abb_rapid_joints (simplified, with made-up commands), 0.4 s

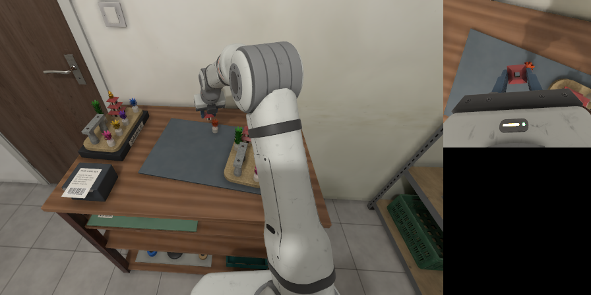R joints -14 36 86 -2 33 4, 730 168 122, 41 9 -91, 20 -98 0, 39. Torso joints 437. Camera 5 146 651, 71 -3 -71, -5 -100 0
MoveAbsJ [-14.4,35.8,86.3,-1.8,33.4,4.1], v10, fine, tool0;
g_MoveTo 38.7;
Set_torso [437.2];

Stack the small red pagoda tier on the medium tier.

MoveAbsJ [-8.6,27.2,95.2,-10.1,34.1,20.9], v300, fine, tool0;
g_MoveTo 28.7;
